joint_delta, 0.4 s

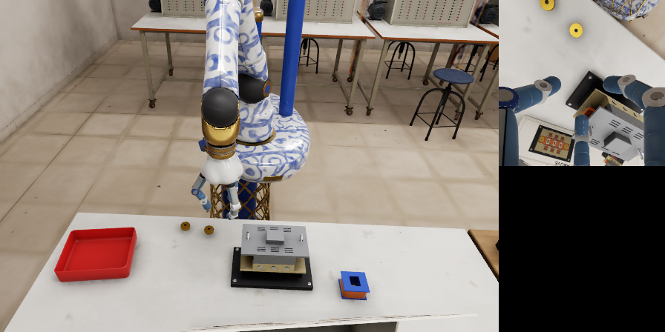R joints 45 19 28 116 -12 48 -91, 427 -138 150, -1 0 -100, 16 99 0, 55, tips 0 -35 146, 31 18 146, -31 18 146. Torso joints 574. Base. Camera 1026 -203 703, -79 16 -59, 18 98 3

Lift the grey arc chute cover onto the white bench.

R362554511384482572666501t500500500i500500500m500500500 B500500500
